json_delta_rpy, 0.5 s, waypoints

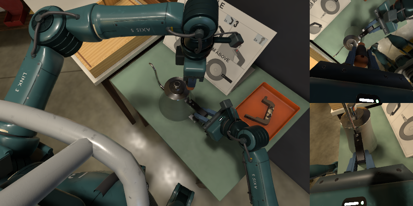R 438 -82 122, 30 73 -61, 92 -38 0, 22. L 456 -27 312, 0 0 -100, -95 -30 0, 31. Base. Camera 181 -96 782, 32 26 -91, 42 -90 -11

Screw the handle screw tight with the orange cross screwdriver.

{"right": {"position": {"x": -0.1, "y": -0.2, "z": 0.0}, "rotation": {"roll": 0.0, "pitch": -0.1, "yaw": -0.1}, "grip": 0.00}, "left": {"position": {"x": -3.6, "y": -4.5, "z": 0.5}, "rotation": {"roll": 0.0, "pitch": 0.0, "yaw": 68.0}, "grip": 0.01}, "base": {"forward": -0.1, "left": 0.1, "turn_left": 0.0}}
